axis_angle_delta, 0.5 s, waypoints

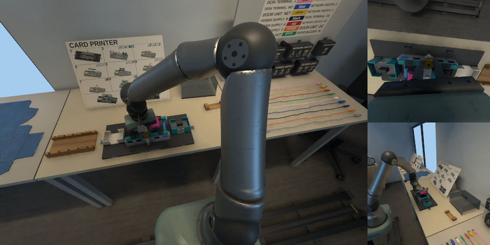R 430 219 114, 0 0 -100, -19 98 0, 25. Base. Head -11 50. Camera 7 135 671, 62 -13 -77, -20 -98 0

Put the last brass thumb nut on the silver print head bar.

position: 0.0 0.0 -0.5; rotation: 0.01 0.03 -1.00 16.3; gripper: 0.0
base: 0.0 0.1 0.0
head: 0.2 0.0
